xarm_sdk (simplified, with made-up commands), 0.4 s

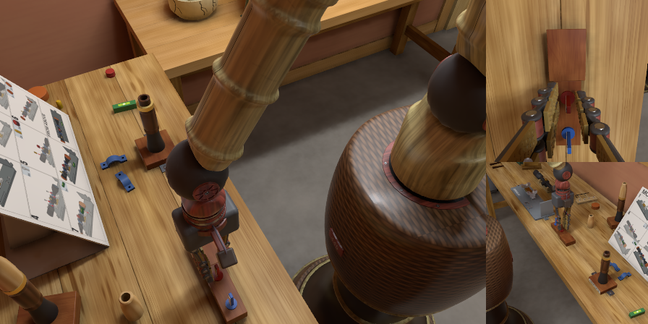R 470 14 922, -1 0 -100, -99 -16 1, 22. Camera 521 362 1632, -19 -60 -77, -95 32 -1
arm.set_servo_cartesian([469.8, 13.9, 921.5, 179.2, -0.1, -80.9])
arm.set_gripper_position(140)

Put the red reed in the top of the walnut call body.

arm.set_servo_cartesian([469.7, 14.2, 911.6, 179.6, -0.1, -80.8])
arm.set_gripper_position(141)
